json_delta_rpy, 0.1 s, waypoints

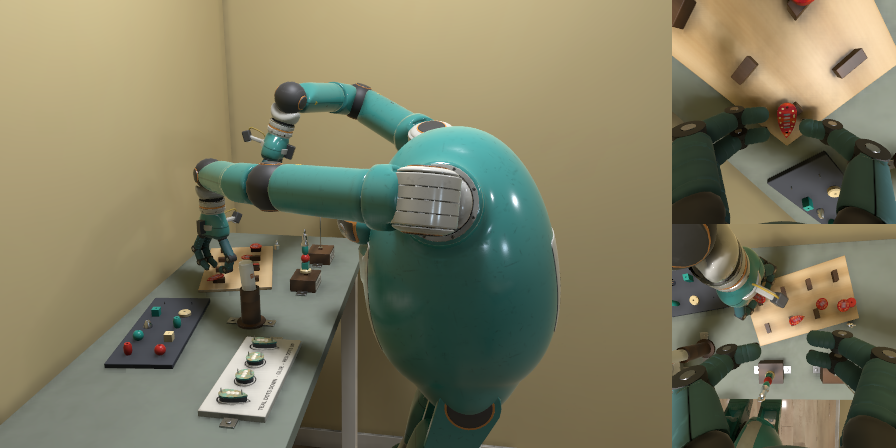R 421 -196 212, 34 4 -94, 2 -100 -3, 45, tips 0 -32 130, 12 30 131, -12 30 131. L 517 -126 35, 1 0 -100, -84 54 0, 29, tips 0 24 129, 12 -22 131, -12 -22 130. Base. Camera -1 1184 577, 16 -94 -30, -99 -17 -1

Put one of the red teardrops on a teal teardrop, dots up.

{"right": {"position": {"x": 0.1, "y": 0.0, "z": -0.2}, "thumb": {"thumb_x": 0.0, "thumb_y": 0.1, "thumb_z": 0.0}, "index": {"index_x": 0.0, "index_y": 0.1, "index_z": -0.1}, "middle": {"middle_x": 0.0, "middle_y": 0.1, "middle_z": -0.1}}, "left": {"position": {"x": -1.2, "y": 1.6, "z": -11.0}, "rotation": {"roll": -0.1, "pitch": 0.0, "yaw": -0.4}, "grip": 0.24, "thumb": {"thumb_x": 0.0, "thumb_y": 0.2, "thumb_z": 0.1}, "index": {"index_x": 0.0, "index_y": -0.4, "index_z": -0.1}, "middle": {"middle_x": 0.0, "middle_y": -0.1, "middle_z": -0.1}}, "base": {"forward": -0.4, "left": -0.1, "turn_left": 0.0}}
